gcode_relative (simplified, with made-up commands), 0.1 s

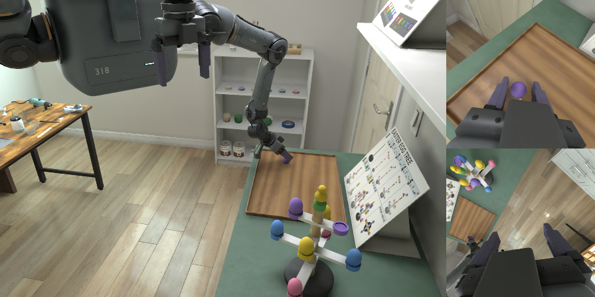R 316 55 601, 0 0 -100, 0 -100 0, 94. L -3 683 50, 17 69 -71, 97 -23 0, 50. Base. Camera 990 -249 816, -75 45 -48, 52 85 -1

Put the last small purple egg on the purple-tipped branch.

T2 G91 G1 X0.2 Y0.9 Z-4.7
